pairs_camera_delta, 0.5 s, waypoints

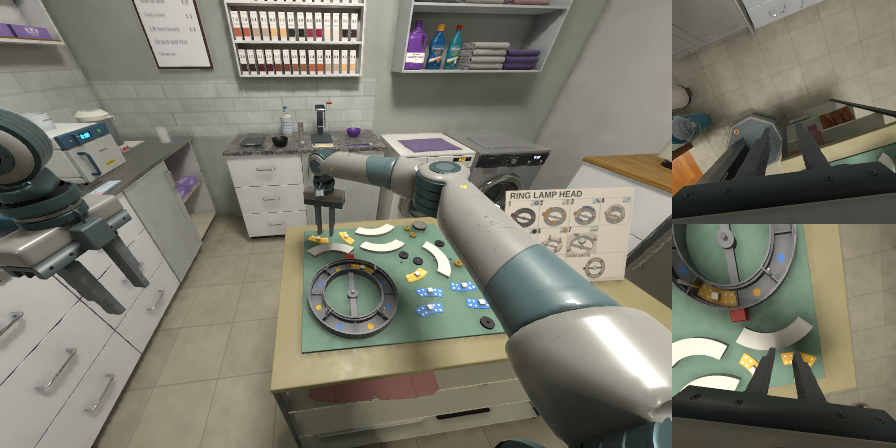R -37 27 814, 0 81 59, -97 -14 20, 32. L -370 123 396, 0 80 60, 9 -60 80, 44. Base. Camera 1427, 0 -80 -60

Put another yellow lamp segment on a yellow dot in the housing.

R: position x=-33 y=+13 z=+51 rotation rx=+0.7 ry=-1.1 rz=-1.0 | L: position x=+0 y=+0 z=+0 rotation rx=+0.0 ry=+0.0 rz=-0.1 | base forward=+0 left=+0 turn_left=+0.0
